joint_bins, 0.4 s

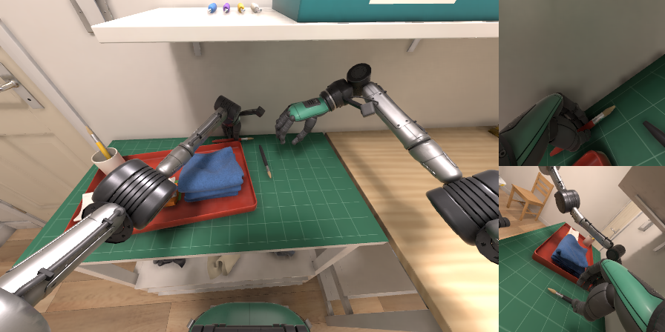R joints 73 33 -44 69 105 -88 -68, 578 -122 136, -1 26 -97, -11 96 26, 25, tips 15 26 124, 21 67 126, 4 67 125, -13 67 121, -28 70 109. L joints 74 -2 -40 39 15 -62 34, 746 57 17, 2 0 -100, -100 -6 -2, 9, tips 16 -33 124, 21 -57 126, 4 -57 125, -13 -55 122, -28 -54 109. Torso joints 191. Base. Head 0 36. Camera 170 0 456, 68 0 -73, 0 -100 0

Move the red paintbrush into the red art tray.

128 128 128 129 128 128 128 68 128 128 128 128 128 128 128 128 128 128 128 128 128 128 128 131 134 119 141 137 118 133 0 128 128 128 128 128 128 128 128 128 128 128 128 128 128 128 128 128 128 128 128 128
